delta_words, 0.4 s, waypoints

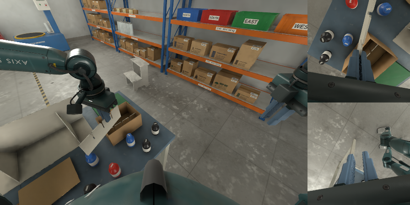R 350 267 219, 0 100 0, 0 0 -100, 16. L -177 332 272, 1 100 0, -92 1 39, 2. Base. Head 0 43. Camera 587, 0 68 73, 100 0 0

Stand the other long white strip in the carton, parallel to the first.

L right 6 down 44 away 143 open 1 B500500500
